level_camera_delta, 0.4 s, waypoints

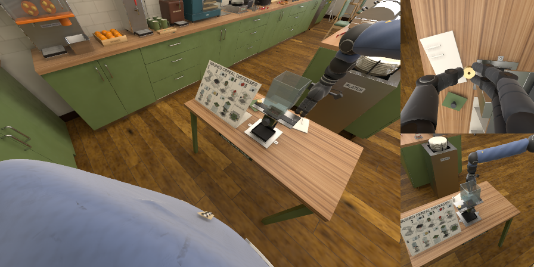R 571 515 567, -1 100 3, -75 1 -67, 14, tips 0 -18 176, 15 19 178, -15 18 178. Base. Camera 685, 0 78 62, 100 1 0

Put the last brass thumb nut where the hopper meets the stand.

R460440450497500499486t500516493i500487495m500486495 B500500500
